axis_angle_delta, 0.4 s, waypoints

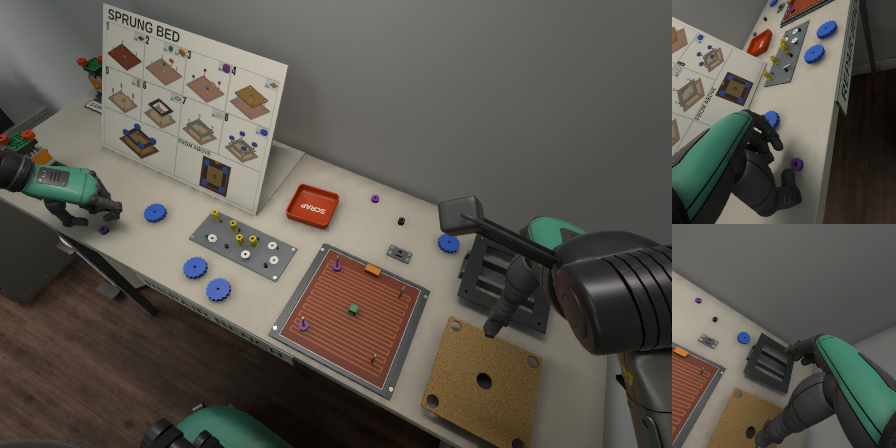R 494 -245 240, 0 0 -100, 100 0 0, 96, tips 15 -12 123, 21 106 124, 4 106 125, -13 107 122, -28 104 102. L 341 413 25, 1 0 -100, -70 71 0, 15, tips 18 -26 107, 17 -67 108, 7 -43 74, -10 -40 66, -21 -39 59. Base. Camera 240 -152 603, 49 26 -83, 52 -85 4

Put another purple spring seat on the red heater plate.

right position: 0.0 -0.1 0.0
left position: -0.1 -0.1 -2.9; rotation: 0.99 0.12 -0.06 0.3; gripper: 1.5; index: 0.0 -0.1 0.0; middle: 0.0 0.0 0.0; ring: 0.0 0.0 0.0; little: 0.0 0.0 0.0
